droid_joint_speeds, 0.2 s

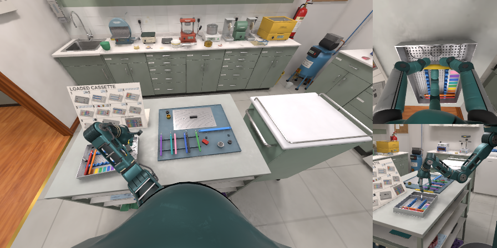R joints -51 34 93 -37 -106 -127, 431 336 74, -1 4 -100, -95 31 2, 20, tips 0 -20 153, 17 10 153, -14 8 153. Torso joints 664. Base. Camera 106 2 693, 63 2 -78, 3 -100 0

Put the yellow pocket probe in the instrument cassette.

[-0.43, 0.43, -0.85, 0.02, 0.16, 0.57, 0.87, 0.000, 0.000, 0.000, 0.000, 0.000, 0.000, 0.000, 0.000, 0.000, 0.000, 0.000, 0.000, 0.00]
